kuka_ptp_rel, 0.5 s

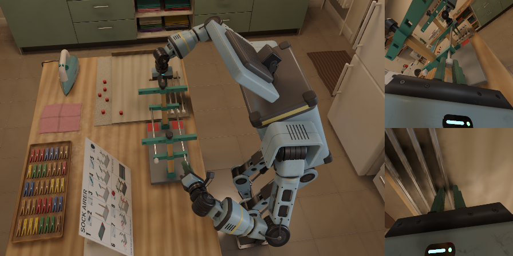R joints 116 70 -111 88 -89 69 -74, 486 -495 22, 0 1 -100, 100 3 0, 21. L joints 30 33 -4 119 -74 65 -112, 429 146 160, 20 -97 -11, -58 -3 -82, 17. Torso joints 420. Base. Camera 532 995 1384, -9 -65 -76, -99 12 2

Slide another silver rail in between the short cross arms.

L: PTP_REL {A1 0.69, A2 -0.83, A3 -1.59, A4 0.30, A5 -1.43, A6 -0.80, A7 0.70}
L: GRIP(0.0)
